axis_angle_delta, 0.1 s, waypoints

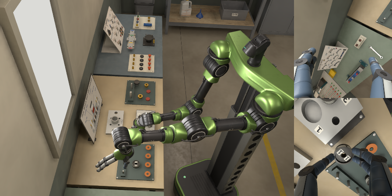R 555 -259 926, 0 1 -100, -51 86 1, 41, tips 0 -29 145, 12 29 146, -12 29 146. L 846 159 1352, 49 -4 -87, -87 -1 -49, 126, tips 0 75 145, 12 -74 147, -12 -74 147. Base. Camera 972 828 2561, -27 -63 -73, -93 35 4

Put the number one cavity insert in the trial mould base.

right position: -3.1 -6.2 -0.1; rotation: 0.01 0.03 1.00 2.0; gripper: 2.6; thumb: 0.0 2.3 -0.8; index: 0.0 -2.1 -0.6; middle: 0.0 -2.1 -0.6
left position: 0.0 0.0 0.0; rotation: 0.38 0.92 0.03 0.3
base: 0.0 0.0 0.0
